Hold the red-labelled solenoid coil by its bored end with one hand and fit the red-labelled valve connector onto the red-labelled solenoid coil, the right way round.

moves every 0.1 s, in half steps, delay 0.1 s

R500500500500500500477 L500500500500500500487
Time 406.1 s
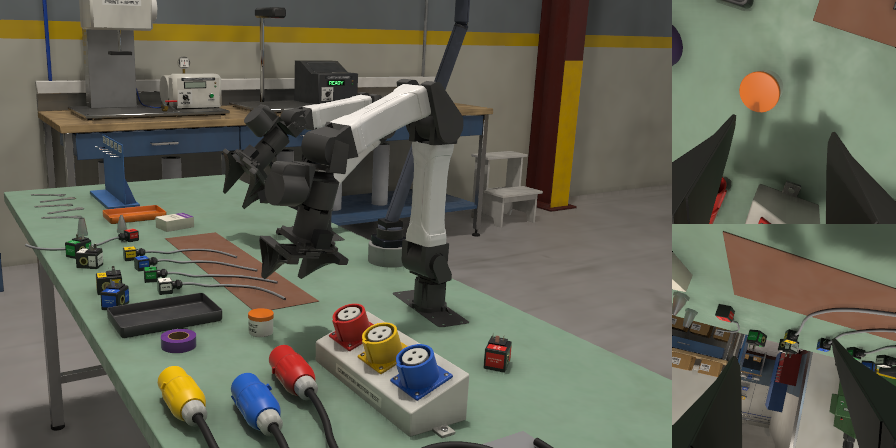C515 R434602709433565465569538438075 L476605562474596503580520556075

R485496494500500498500 L501484494500496502500
R463490486501500496500 L506458485501490504500
R429490476504502487500 L518432464503476506500
R388486464505504481500 L536410439505462507500
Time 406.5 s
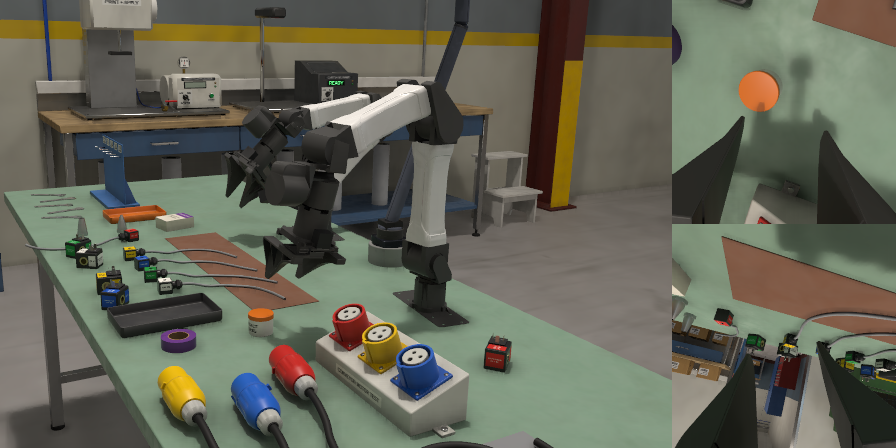C515 R433604709435569467570537439052 L476604562474597503580520557062

R357488461504506475500 L561408415506444509500
R346502463505508469500 L585422406510434509500
R345510472506508464500 L608450410515426506500
R348510477504508465500 L622480420521420503500
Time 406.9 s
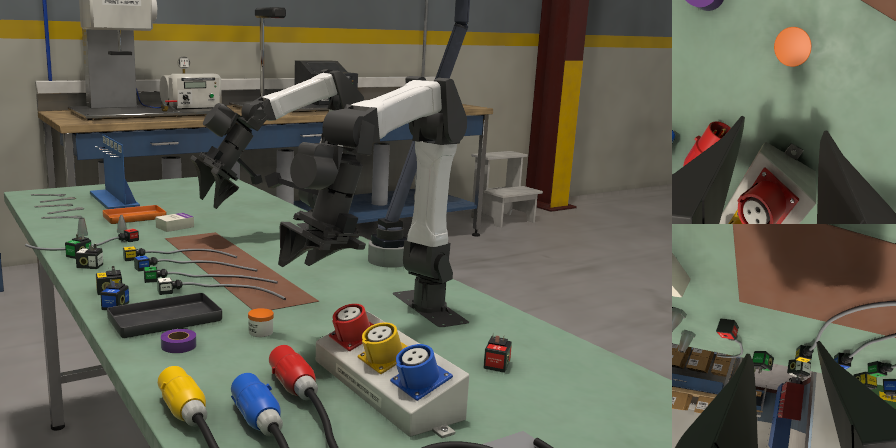C515 R415605705445579473572529437052 L484594548471596497563522575062

R354510486503508461500 L626494428523418504500
R357512496503508459500 L627500438521418506500
R368520508504510453500 L633504449520416509500
R377528519503510449500 L637502456518416511500
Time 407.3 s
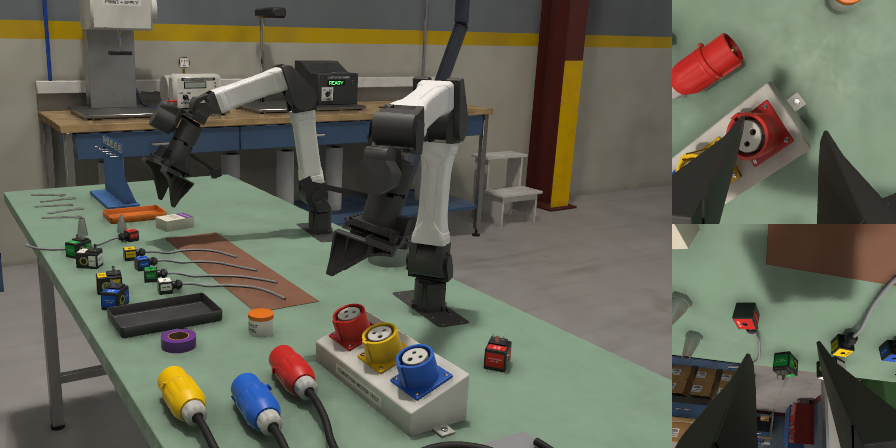C515 R389604701454586477571520433052 L503593534472596492528516595062

R407538528503508449500 L638498462514414512500
R445548534503508449500 L637496471513414514500
R487548533502504453500 L639498482513414516500
R519542525 L643500492513412516500
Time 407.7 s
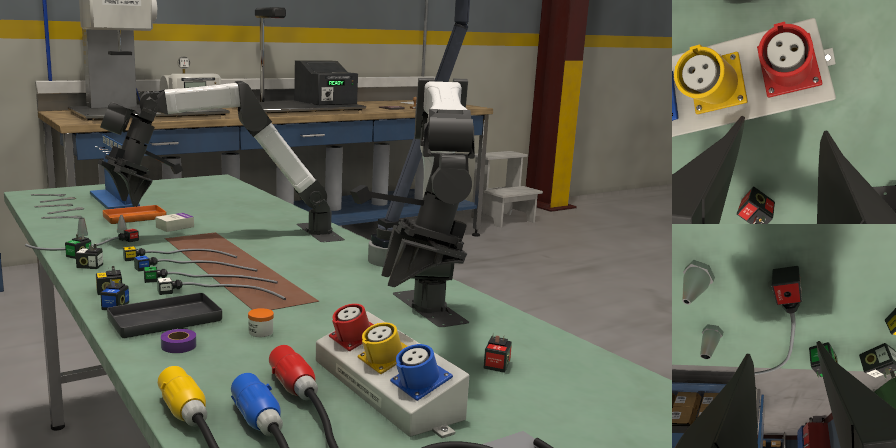C515 R368606703464591480569512428052 L525593526473595485487512598062

L644504500509412517500
L647510505503412518500
L642524512501414516500
L635542520499416516500
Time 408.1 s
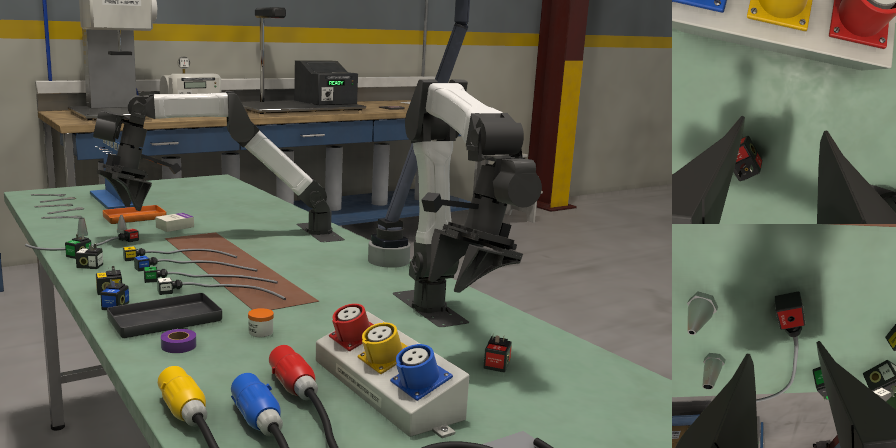C515 R371610706476595482569504428052 L547594525476594477446506584062

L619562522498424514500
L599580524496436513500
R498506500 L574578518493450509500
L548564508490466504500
